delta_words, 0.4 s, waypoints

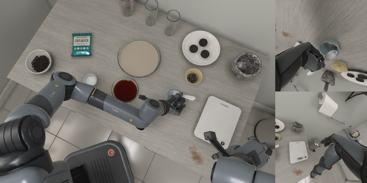R 275 647 -17, 0 100 0, 95 0 32, 96, tips 17 -13 122, 29 106 123, 6 107 125, -18 107 121. L 185 962 214, 66 26 71, -30 -77 56, 0, tips 17 -40 123, 24 -56 124, 6 -54 123, -14 -43 57. Camera 1053, -1 97 24, 100 1 0

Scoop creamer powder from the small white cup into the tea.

R right 0 L right 11 up 5 near 13 tipaway 10 ccw 5 tipleft 5t501488496i500506498m500505497r500500500
